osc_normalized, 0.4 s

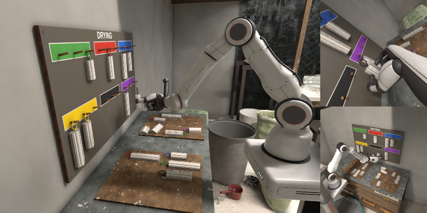R 738 -361 1041, 99 -5 -14, -8 -98 -21, 25, tips 23 35 155, 24 98 156, 9 64 89, -14 62 79, -32 59 72. Base. Camera 490 741 1382, 9 -94 -32, -100 -9 -1

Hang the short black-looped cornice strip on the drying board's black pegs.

[0.282, 0.055, 0.036, -0.278, -0.147, -0.051, 0.85, 0.000, 0.000, 0.000, 0.000, 0.000, 0.000, 0.000, 0.000, 0.000, 0.000, 0.000, 0.000, 0.000, 0.000, 0.000, 0.000, 0.000, 0.000]
